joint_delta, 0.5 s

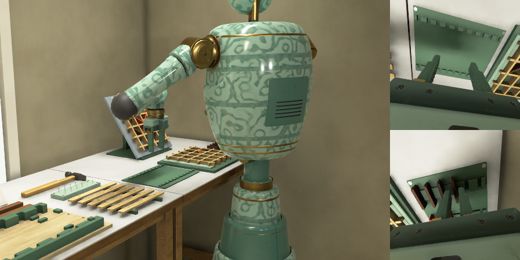R joints 48 16 -45 57 72 -104 30, 539 -204 34, -1 0 -100, 47 -88 0, 16. L joints 7 59 -31 135 89 -116 119, 272 286 113, 0 0 -100, 47 -88 0, 60. Torso joints 414. Base. Camera -1448 1177 569, 83 -52 -20, -53 -85 0

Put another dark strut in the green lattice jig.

R501488496464482534473484 L502499499499501499500500 B500500500
